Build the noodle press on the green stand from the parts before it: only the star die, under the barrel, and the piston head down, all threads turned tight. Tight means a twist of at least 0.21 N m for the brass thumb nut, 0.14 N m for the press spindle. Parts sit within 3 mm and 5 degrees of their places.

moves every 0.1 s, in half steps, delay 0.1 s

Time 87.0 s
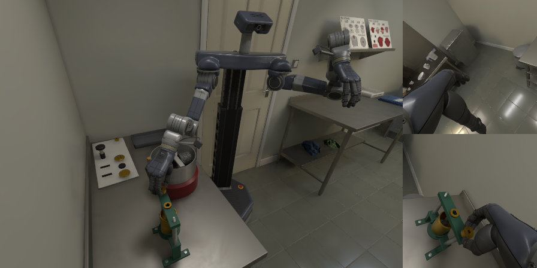C530 R468627373496600492456491411022t514529624i523566625m506566625r490543556l478542551e486614470 L637558435500600500488500599096t515512623i521394624m504394625r487393622l472396602e677563494

R489498483512500496500t500499500i500502500m500502500
R491498476511500494500t500500499i500504500m500504500
R516498469506500495500t500504499i500502500
R541498472
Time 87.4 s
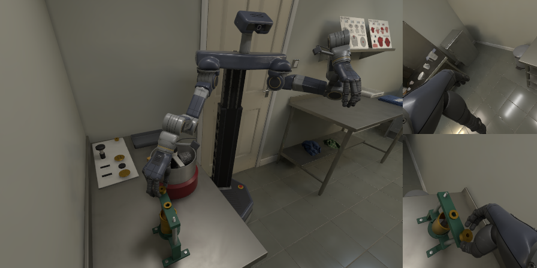C530 R468627370500600500455500411036t513516625i523568625m506567625r490543556l478542551e486607464 L637558436500600500488500599096t515512623i521394624m504394625r487393622l472396602e677563494

R548498508t502512499
R533500550t501505499r500499502l500499501
R494498556t501500500i500501500m500501500r500498504l501498503
R454496542t500498501i500501501r501497505l501498506
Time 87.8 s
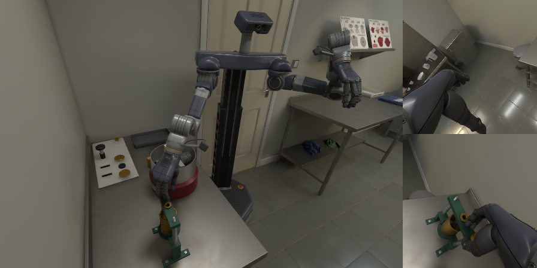C530 R476627373500600500456500410026t515527624i523567625m507569625r490542557l478541552e488613468 L637559435500600500488500599096t515512623i521394624m504394625r487393622l472396602e677563494

R432500537r501497504
R422502535m497489498r500499503
R433504503i498494499m497484497
R458500464i497488498m499494499l500500501
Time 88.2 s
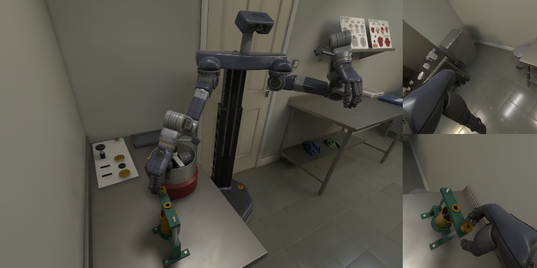C530 R464627378500600500456500410033t515524625i524574626m507570625r490539562l479540557e484613470 L637559435500600500488500599096t515512623i521394624m504394625r487393622l472396602e677563494

R506496454i500497499m500500501r500500502
R548500461i501500500m501502501l500500501
R566500467i500501500m500502500r500500502l500500501
R567498474t507502500
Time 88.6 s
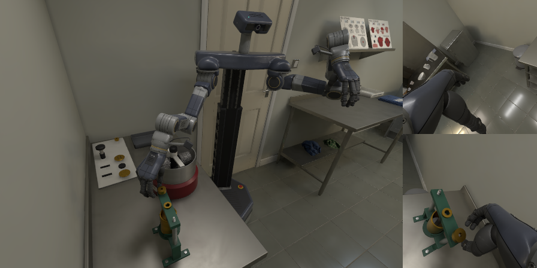C530 R465627370500600501455501411033t506520624i524568625m506568626r490540564l478540558e486607464 L636558435500600500488500599096t515512623i521394624m504394625r487393622l472396602e676563494

R558498507t513509500i500501500m500501500r500501501
R535500546t506508499r500501501l501499501e503540526
R493500555500500500500t501502499
R453496541t499500500r500500501
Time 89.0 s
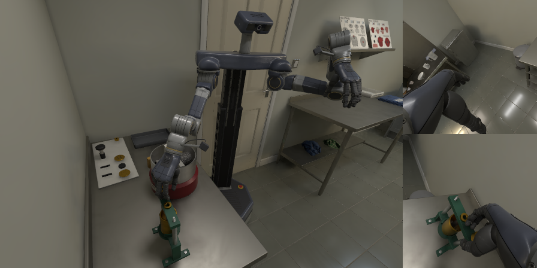C530 R476627373500600500456500410029t517525624i524569625m506569625r490540565l479539559e488613468 L637559435500600500488500599096t515512623i521394624m504394625r487393622l472396602e677563494

R431498538
R424500536m497490497
R433502503m497485496
R458500464i497487499m499495499
